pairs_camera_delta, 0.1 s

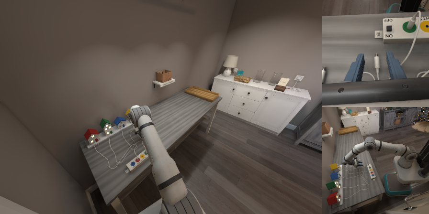R -119 260 900, 54 84 -1, -65 42 -63, 40. Base. Camera 1551, 0 -84 -55

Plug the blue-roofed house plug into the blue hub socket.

position x=+0 y=+7 z=+4 rotation rx=+0.1 ry=+0.0 rz=+0.0 grip=-21 | base forward=+0 left=+0 turn_left=+0.0
